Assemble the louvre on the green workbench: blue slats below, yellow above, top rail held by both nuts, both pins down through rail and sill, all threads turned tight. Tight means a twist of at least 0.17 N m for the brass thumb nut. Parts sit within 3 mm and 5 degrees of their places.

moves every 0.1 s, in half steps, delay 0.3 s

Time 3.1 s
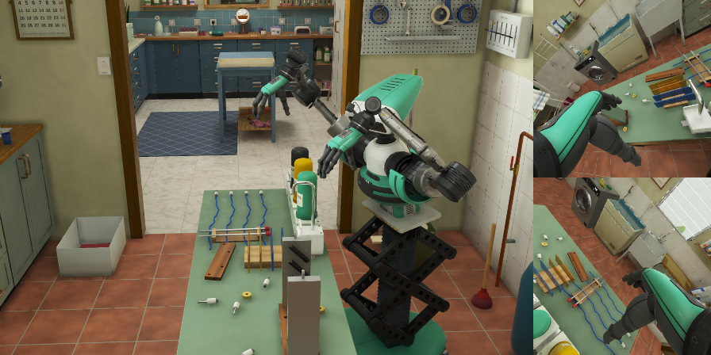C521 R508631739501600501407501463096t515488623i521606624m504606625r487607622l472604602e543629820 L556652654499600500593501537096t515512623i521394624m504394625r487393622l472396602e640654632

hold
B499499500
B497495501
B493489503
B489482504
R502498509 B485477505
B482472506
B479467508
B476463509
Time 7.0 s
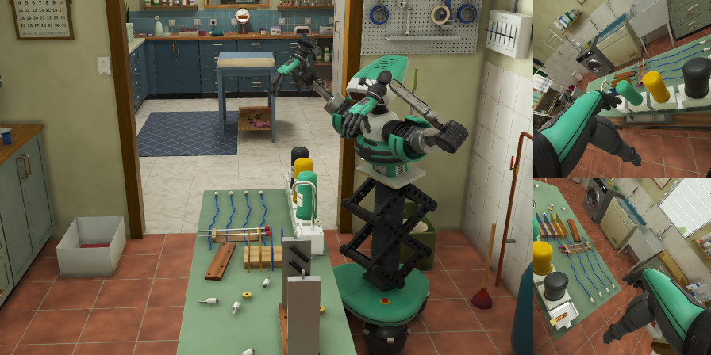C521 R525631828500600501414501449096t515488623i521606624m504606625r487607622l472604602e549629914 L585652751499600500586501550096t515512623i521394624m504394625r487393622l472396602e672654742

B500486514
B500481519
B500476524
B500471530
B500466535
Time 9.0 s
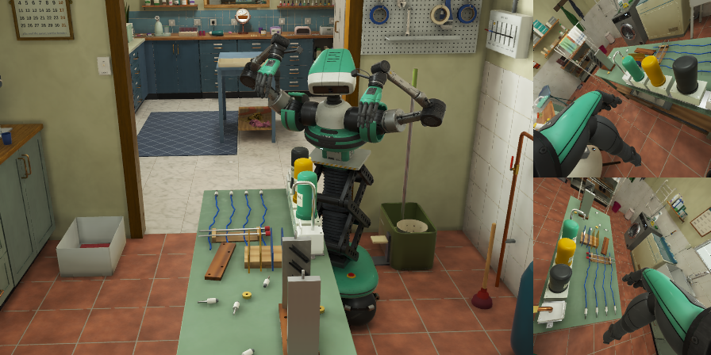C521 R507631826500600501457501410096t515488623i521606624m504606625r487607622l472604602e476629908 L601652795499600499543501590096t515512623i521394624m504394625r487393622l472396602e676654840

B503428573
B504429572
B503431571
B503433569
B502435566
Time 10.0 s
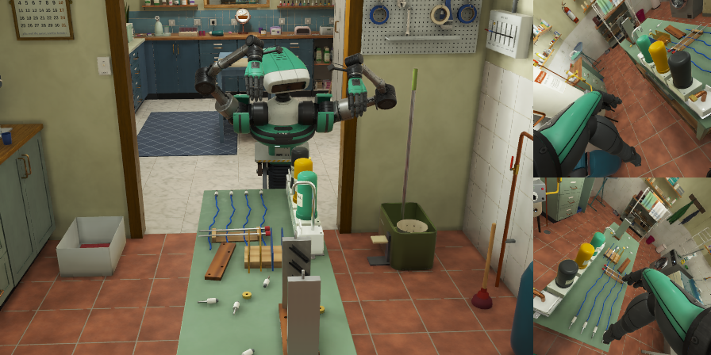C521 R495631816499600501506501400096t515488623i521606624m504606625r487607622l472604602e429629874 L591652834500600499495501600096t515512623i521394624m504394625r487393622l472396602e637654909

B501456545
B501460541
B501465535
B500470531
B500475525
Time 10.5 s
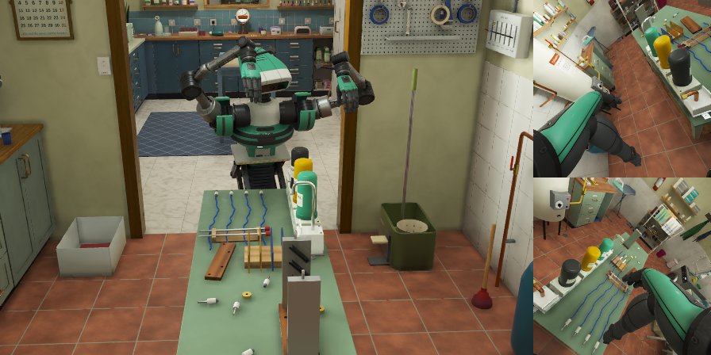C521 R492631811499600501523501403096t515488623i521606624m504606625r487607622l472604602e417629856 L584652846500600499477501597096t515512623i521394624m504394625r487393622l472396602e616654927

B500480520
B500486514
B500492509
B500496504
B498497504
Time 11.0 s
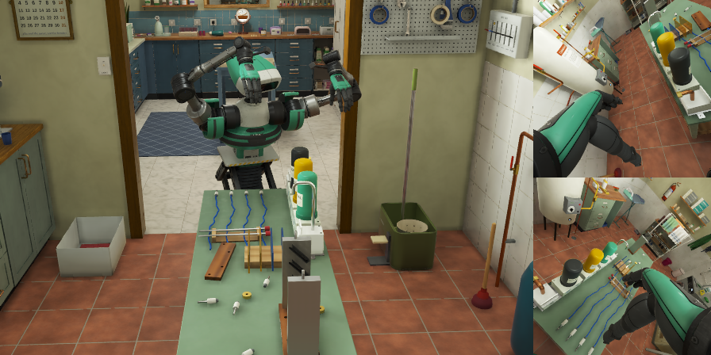C521 R490631808499600501532501405096t515488623i521606624m504606625r487607622l472604602e412629847 L579652851500600499468501595096t515512623i521394624m504394625r487393622l472396602e604654935

B496495507
B494491513
B492487518
B489482524
B487479529
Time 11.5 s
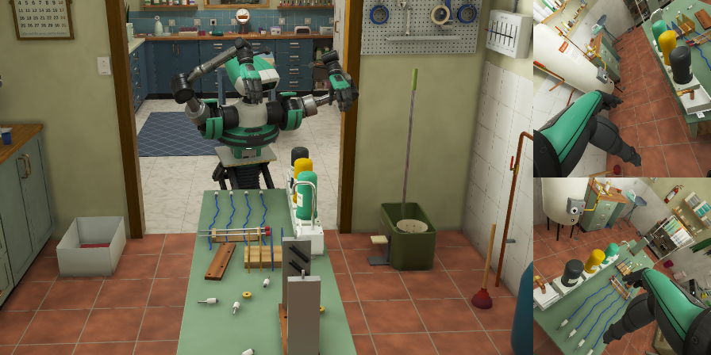C521 R492631808499600501535501406096t515488623i521606624m504606625r487607622l472604602e411629846 L579652854500600499466501594096t515512623i521394624m504394625r487393622l472396602e601654938

B485475534
B483472538
B481468543
B479465547
B477462551
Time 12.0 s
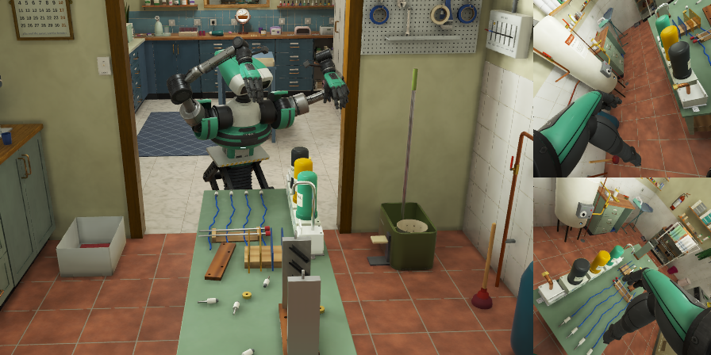C521 R491631813499600500545501411096t515488623i521606624m504606625r487607622l472604602e408629842 L573652868500600499455501589096t515512623i521394624m504394625r487393622l472396602e587654954

B476460555
B475457559
B474454562
B472452564
B471450567
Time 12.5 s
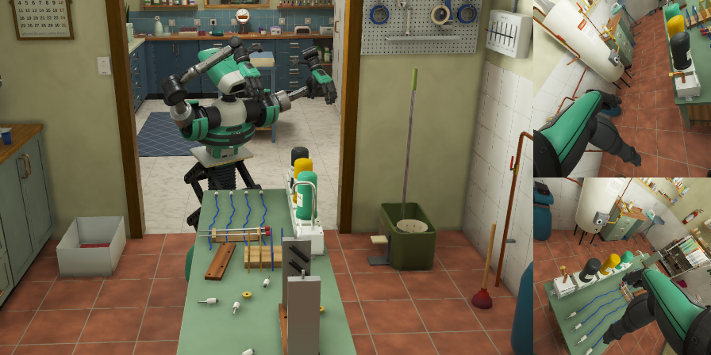C521 R490631820499600500559501419096t515488623i521606624m504606625r487607622l472604602e403629834 L562652888500600499441501581096t515512623i521394624m504394625r487393622l472396602e558654978

B470448569
B470447571
B470446572
B470445573
B469444574
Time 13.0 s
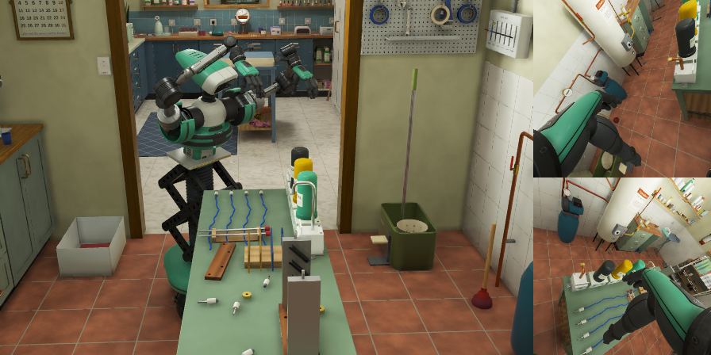C521 R487631830499600500576501435096t515488623i521606624m504606625r487607622l472604602e398629823 L540652913500600499424501565096t515512623i521394624m504394625r487393622l472396602e515654999

B468445574
B468445574
B469445573
B470446573
B470447571
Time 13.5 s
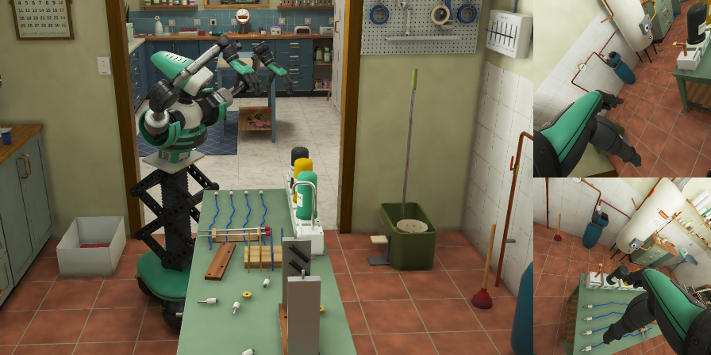C521 R481631840499600500590501457096t515488623i521606624m504606625r487607622l472604602e397629810 L511652933501600499410501543096t515512623i521394624m504394625r487393622l472396602e464654999

B471448569
B471450567
B473452565
B473454562
B475456559
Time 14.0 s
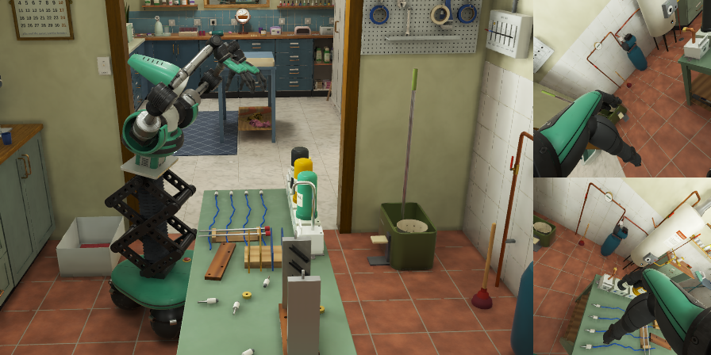C521 R472631847499600500598501481096t515488623i521606624m504606625r487607622l472604602e399629797 L478652945501600499402501519096t515512623i521394624m504394625r487393622l472396602e414654999

B476459555
B478462551
B479465547
B481469544
B483472539
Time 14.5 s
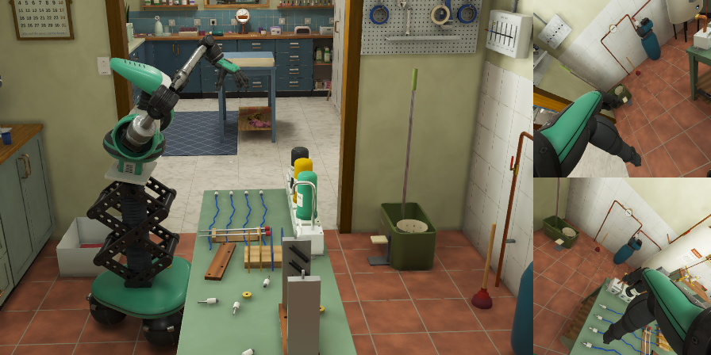C521 R464631851499600499600501503096t515488623i521606624m504606625r487607622l472604602e403629788 L449652949501600500400501498096t515512623i521394624m504394625r487393622l472396602e375654997

B485475534
B486479529
B489483524
B491486518
B494490513
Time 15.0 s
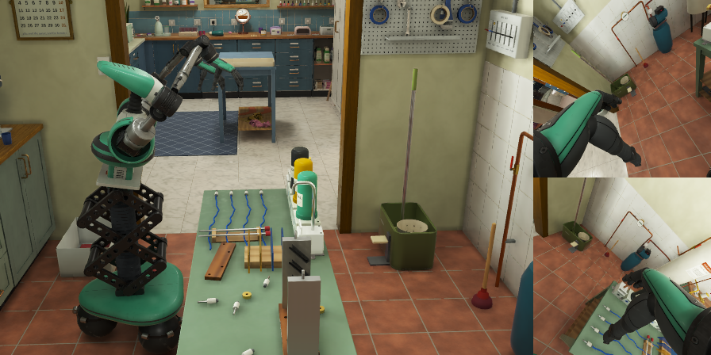C521 R458631854499600499599501517096t515488623i521606624m504606625r487607622l472604602e407629782 L430652948501600500401501484096t515512623i521394624m504394625r487393622l472396602e350654986

B496494508
hold
B500498501
B500495500
B499491500
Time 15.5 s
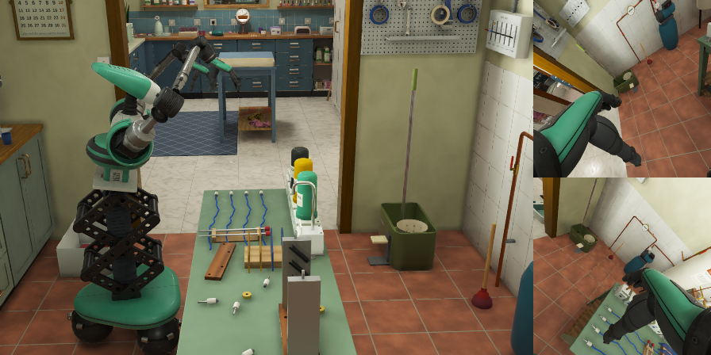C521 R456631854499600499598501522096t515488623i521606624m504606625r487607622l472604602e408629780 L423652946501600500402501479096t515512623i521394624m504394625r487393622l472396602e343654982

B498487500
B498484500
B498480500
B497477500
B497473500
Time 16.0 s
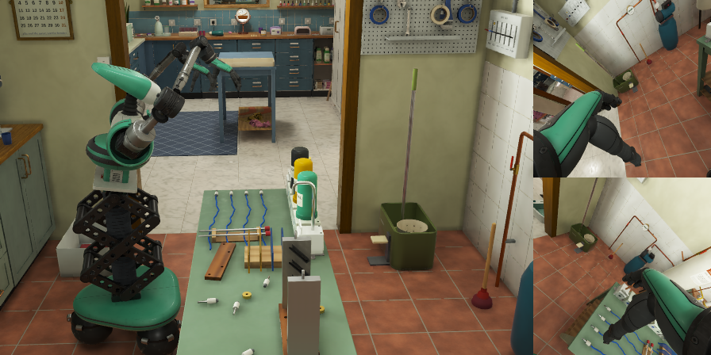C521 R457631850499600499598501522096t515488623i521606624m504606625r487607622l472604602e408629776 L423652943501600500402501479096t515512623i521394624m504394625r487393622l472396602e343654977

B497470500
B497467500
B496464500
B495461500
B495458500
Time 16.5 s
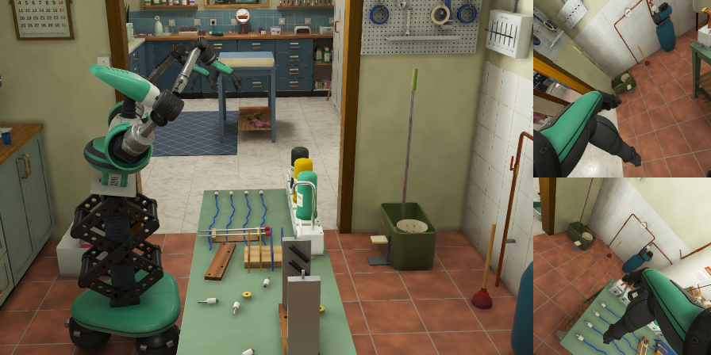C521 R458631837499600499598501522096t515488623i521606624m504606625r487607622l472604602e410629762 L425652930501600500402501479096t515512623i521394624m504394625r487393622l472396602e345654963

B495455500
B495452500
B494450501
B494448501
B494445500
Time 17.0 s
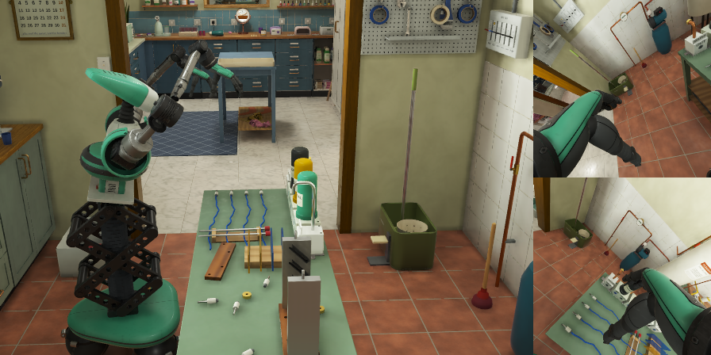C521 R460631816499600499598501522096t515488623i521606624m504606625r487607622l472604602e412629740 L427652909501600500402501479096t515512623i521394624m504394625r487393622l472396602e347654941

B494442500
B493440500
B493439500
B493437500
B493436501
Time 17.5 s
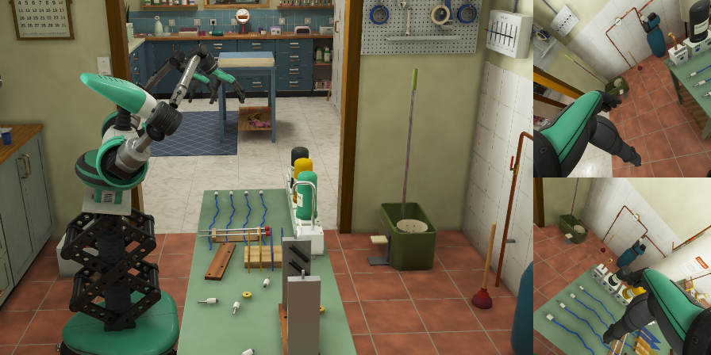C521 R464631785499600499598501522096t515488623i521606624m504606625r487607622l472604602e415629711 L430652878501600500402501478096t515512623i521394624m504394625r487393622l472396602e350654912

B493434501
B492433500
B492431500
B492431500
B492430500
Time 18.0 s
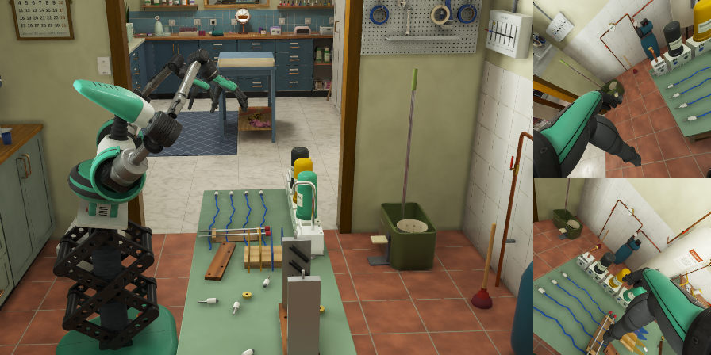C521 R467631756499600499598501522096t515488623i521606624m504606625r487607622l472604602e419629678 L433652848501600500402501478096t515512623i521394624m504394625r487393622l472396602e353654879

B492430500
B492429501
B493429501
B492428500
B492429500
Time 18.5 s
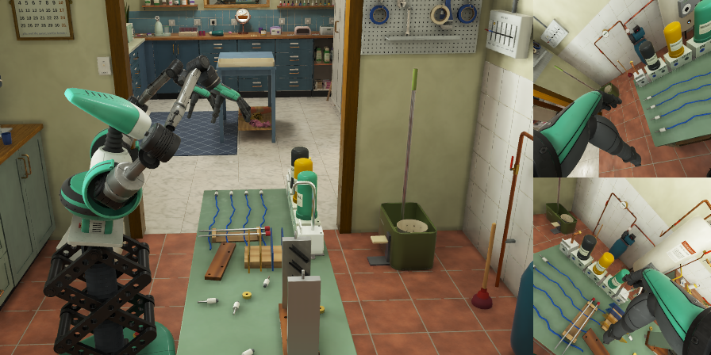C521 R471631716499600499598501522096t515488623i521606624m504606625r487607622l472604602e423629642 L437652809501600500402501478096t515512623i521394624m504394625r487393622l472396602e357654843

B492429500
B492430500
B492431500
B492432501
B493432501
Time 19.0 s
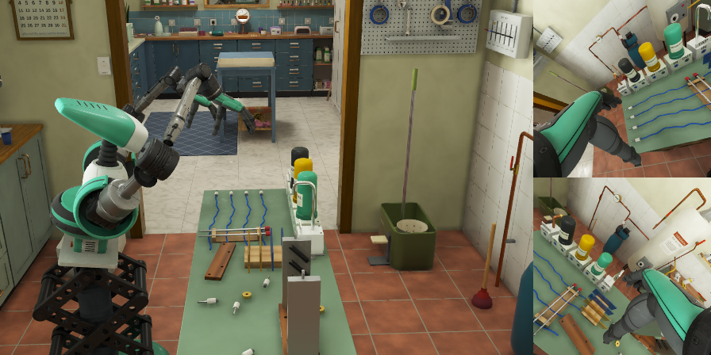C521 R474631684499600499597501522096t515488623i521606624m504606625r487607622l472604602e427629606 L441652776501600500402501478096t515512623i521394624m504394625r487393622l472396602e361654807

B493433500
B493435500
B493437500
B493439500
B493441500
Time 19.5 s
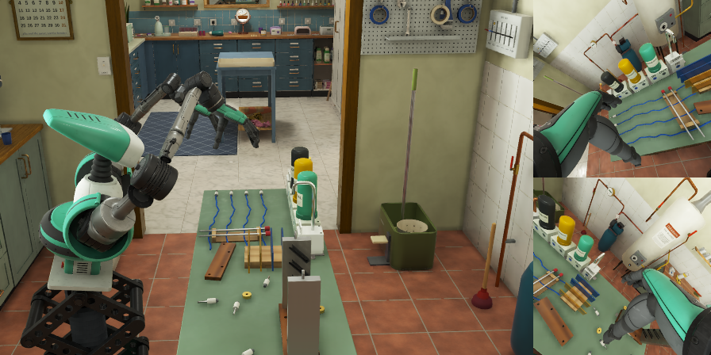C521 R478631649499600499597501522096t515488623i521606624m504606625r487607622l472604602e431629572 L444652741501600500402501478096t515512623i521394624m504394625r487393622l472396602e365654773

B493442500
B494444501
B494447500
B494450500
B495452500
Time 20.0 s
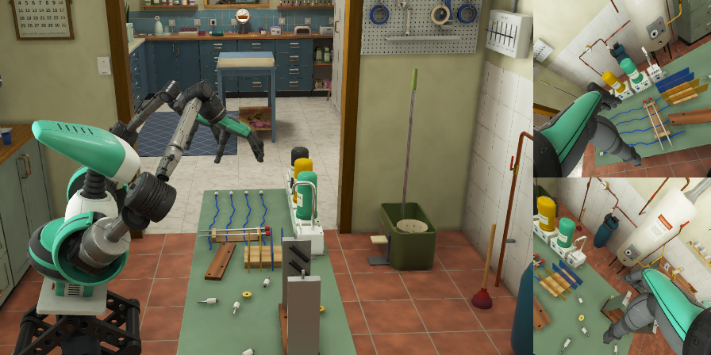C521 R482631618499600499597501522096t515488623i521606624m504606625r487607622l472604602e434629542 L447652711501600500402501478096t515512623i521394624m504394625r487393622l472396602e368654742

B495454501
B495457500
B495461500
B496464500
B497467500
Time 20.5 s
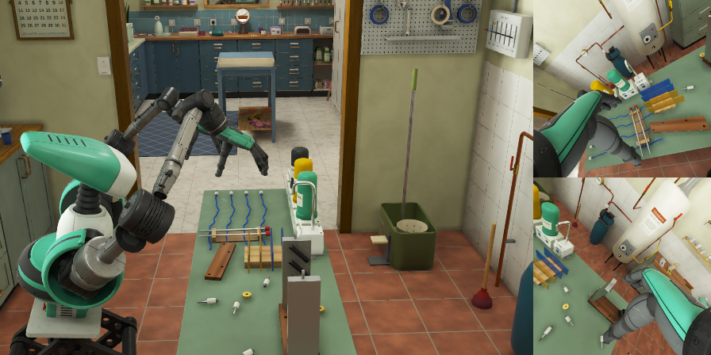C521 R484631594499600499597501523096t515488623i521606624m504606625r487607622l472604602e437629517 L450652686501600500403501478096t515512623i521394624m504394625r487393622l472396602e370654718

B497469500
B497473500
B497476500
B498480500
B498483500
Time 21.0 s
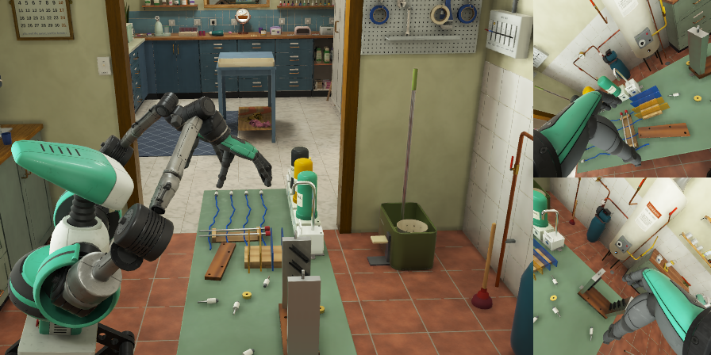C521 R487631576499600499597501523096t515488623i521606624m504606625r487607622l472604602e439629501 L452652668501600500403501478096t515512623i521394624m504394625r487393622l472396602e372654702

B498487500
B499491500
B500494500
hold
hold
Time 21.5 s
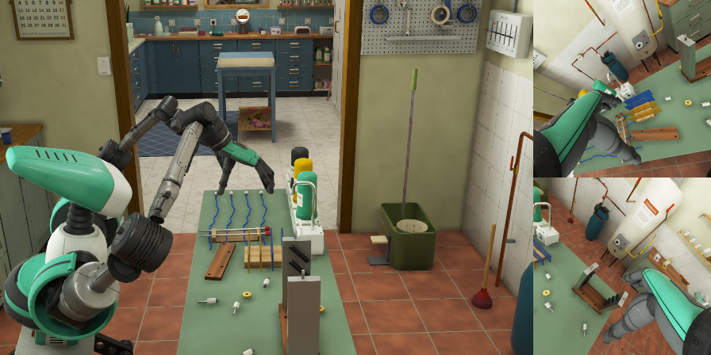C521 R487631567499600499597501523096t515488623i521606624m504606625r487607622l472604602e439629493 L453652659501600500402501478096t515512623i521394624m504394625r487393622l472396602e373654693

hold
hold
hold
hold
hold
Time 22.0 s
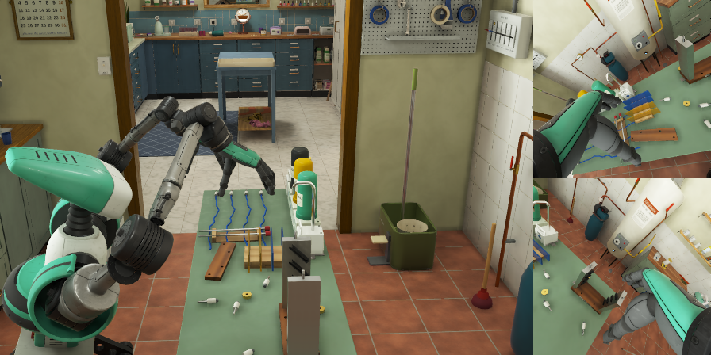C521 R488631566499600499597501523096t515488623i521606624m504606625r487607622l472604602e440629492 L453652659501600500402501478096t515512623i521394624m504394625r487393622l472396602e373654693

Lr500502500
Li501500500m501500500r500520501l501508504
Li502500500r501552487l503537506
Lm502500500r502563458l507561486
Li502500500r502544447l506555457
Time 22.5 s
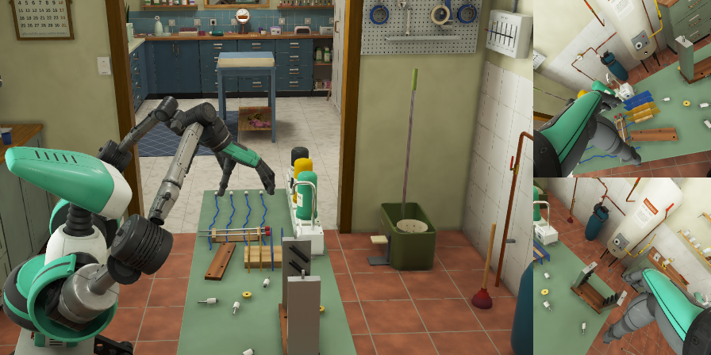C521 R488631566499600499597501523096t515488623i521606624m504606625r487607622l472604602e440629492 L453652658501600500402501478096t515512623i521394624m504394625r487398622l472397603e373654693

Lr502516459l505528452
Lr501502485l501504471
Ll500499491
L503502500t500498501i500506501m500503500r500499497l500500497
L512512503500502500500t500492501i500511501m500508500
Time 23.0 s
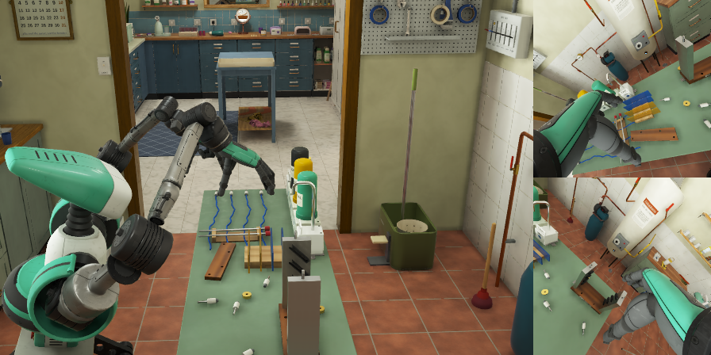C521 R488631566499600499597501523096t515488623i521606624m504606625r487607622l472604602e440629492 L453652658501600500403501478096t515512623i524395624m506394625r490460569l479461562e373654693

L526528508500504500500t500489501i500514501m500512500r500499497l500500499
L545550517500506500500t500488501i500512500m500512500
L560566521500506500500t500488500i500511500m500512500
L569574523500508500500t500488500i500511500m500512500
L572576524500508500500t500488500i500511500m500512500
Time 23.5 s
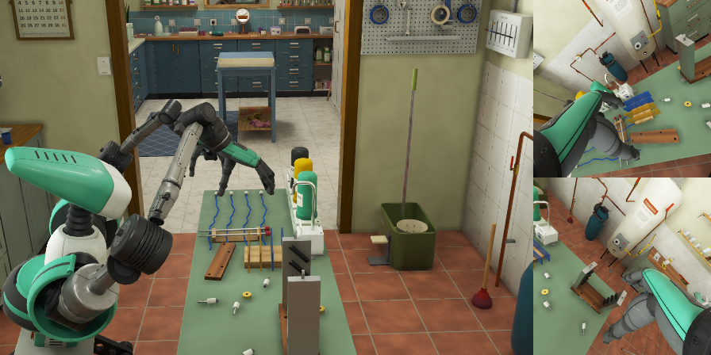C521 R488631566499600499597501523096t515488623i521606624m504606625r487607622l472604602e440629492 L460659661501600500402501481076t515500624i524411626m506407625r490460566l479461559e374656693

L572578524502508499500t500488500i500511500m500512500
L572580524502508499500t500489500i500512500m500512500e520512500
L572578524500508497500t500490500i500513500m500512500e528508497
L573578525499508498500t500490500i500506500m500512500e534508495
L573578525500508500500t500490500i500506500m500505500
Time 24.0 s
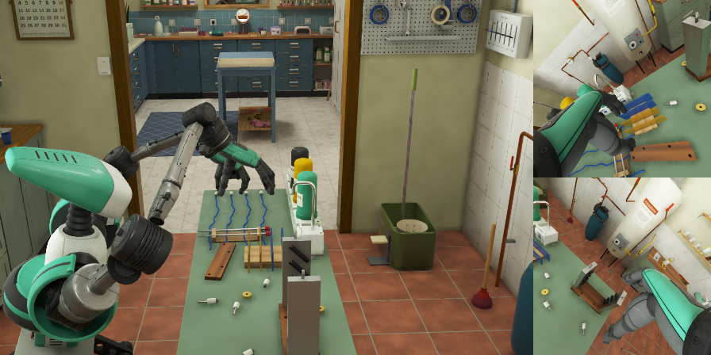C521 R488631566499600499597501523096t515488623i521606624m504606625r487607622l472604602e440629492 L477677666500600500401500487044t515484625i524426626m506424625r490460566l479461560e380661694

L573578525502508499500t500497500m500505500
L572578524500510497500t500496500
L571578522500510497500t500497499i500503499m500503499
L561582519t501487497i499506498m500506498r500500498l500499498
L549582516502504499500t500498500i500501500m500501500r500500499l500499500e536518488
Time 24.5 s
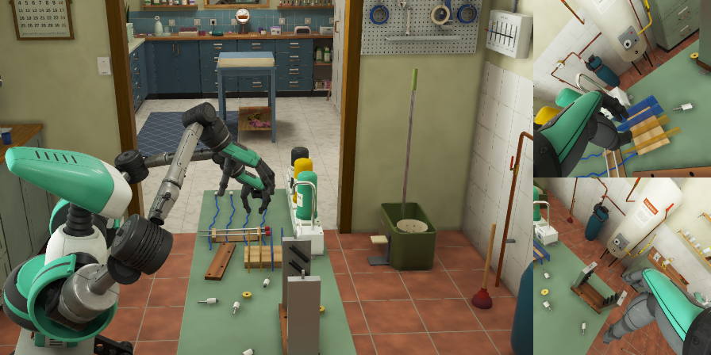C521 R488631566499600499597501523096t515488623i521606624m504606625r487607622l472604602e440629492 L497699673500600500400500496022t515473625i524436626m506436625r490460566l479461560e390663692

L529572509502504499500i500498501m500499501r499500500l500500501e518516494
L512552503r500500501l500500501e509514498
L503530500i500498500e503508500
hold
L499498498499500498500
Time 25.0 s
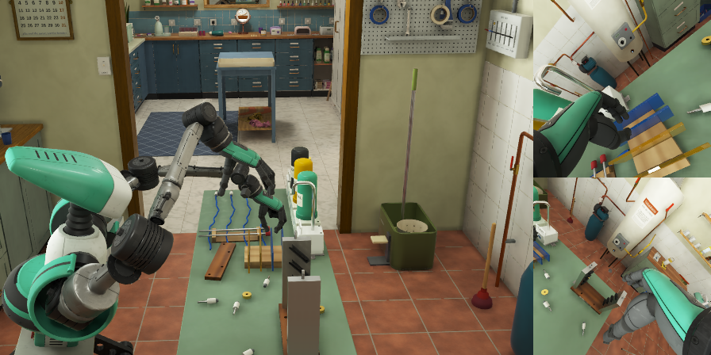C521 R488631566499600499597501522096t515488623i521606624m504606625r487607622l472604602e440629492 L506716676500600501400500499018t515469624i524437626m506437625r490460566l478461560e398668690

hold
L498502501
L500512500
L498524501500498500500
L498532501
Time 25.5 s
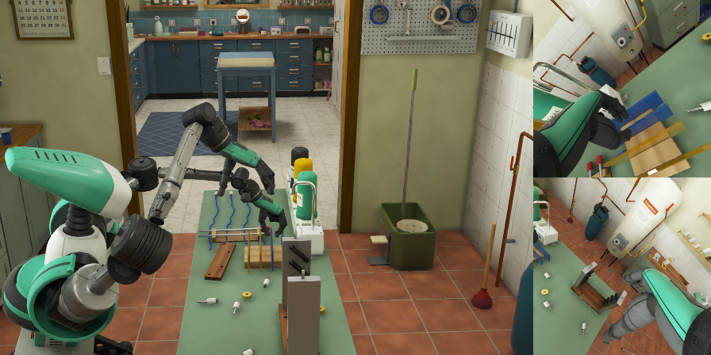C521 R488631566499600499597501523096t515488623i521606624m504606625r487607622l472604602e440629492 L506717676501600500400501499019t515470624i524436625m506436625r490460566l478460559e398668690

L500534500
L500534500
L500530500
L500518500
hold
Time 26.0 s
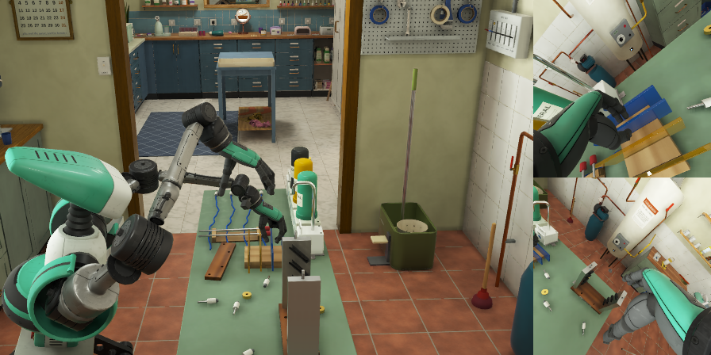C521 R488631566499600499597501523096t515488623i521606624m504606625r487607622l472604602e440629492 L506725676501600500400501499019t515470624i524436625m506437625r490460566l478460559e398671690

Lm501496501
Lm501495501
Lt500497500i500503500m501500501
Lt500495500i500505500m500503501
L502502499500502500500t500495500
Lt500495500i500505500m500505500
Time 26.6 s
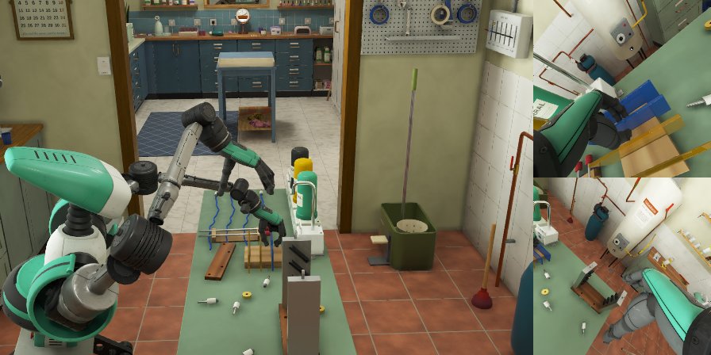C521 R487631566499600499597501523096t515488623i521606624m504606625r487607622l472604602e440629492 L506727676501600500400501498017t515470624i524437625m506439625r490460566l478460559e398672690

Lt500495500i500505500m500505500
Lt500495500i500505500m500505500
Lt500499500i500505500m500503500
L500500500t500498499i500502500m500502499
Lt500491497i499503499m499504498r500500499l501500499
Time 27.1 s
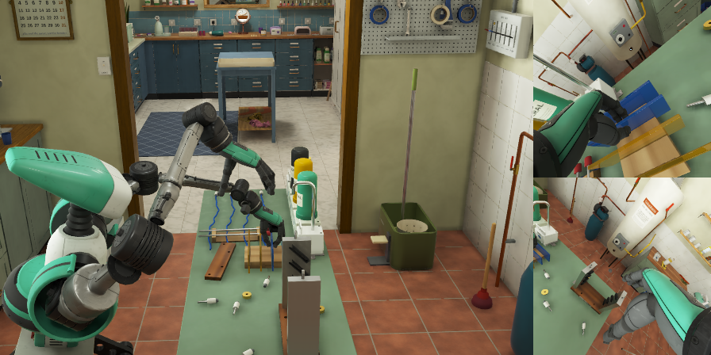C521 R488631566499600499597501522096t515488623i521606624m504606625r487607622l472604602e440629492 L506727676502600500400502499003t515463625i524445626m506445626r490460566l478460559e398672690

Lt501484494i498505497m499507496r500500497l501500497
L500496500t502481493i498507497m499508496
L500482500r500500497
L500464500i499508497m500509496r500500497l500500498
L499444498l500500498
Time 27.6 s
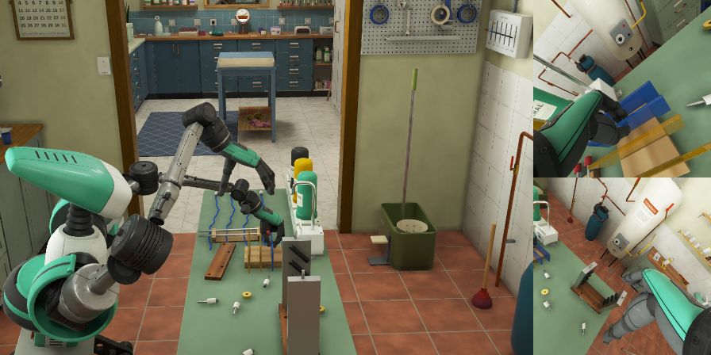C521 R488631566499600499597501523096t515488623i521606624m504606625r487607622l472604602e440629492 L506727676501600500400501499001t515462624i523446625m506446626r490460564l479460557e398672690

L498430497m499509495r500500497l500500498
L498414491r500500497l501499498e499470496
L497408480499500496500e495466496
L494428448501498487500r500499497l500499498
L490460416502498479500
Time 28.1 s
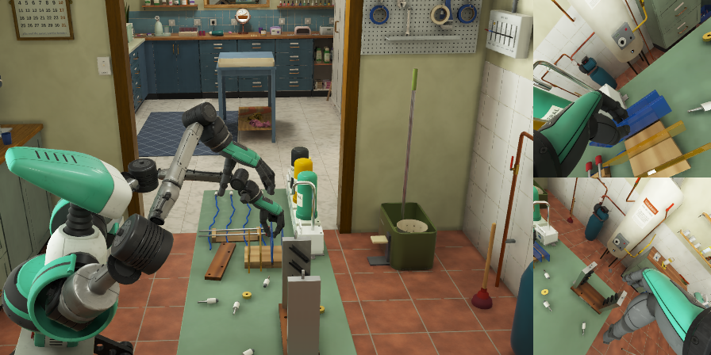C521 R488631566499600499597501523096t515488623i521606624m504606625r487607622l472604602e440629492 L506713675502600500400502499001t515462624i524446625m506446625r490460560l479460554e397668690

L489484397501500474500
L491492393500500473500m500508496r499499499l500499499
L489498391500500473500e500498500
L488500389500500473500e510496497
L489498391500500473500r500498499l500500499e520498493
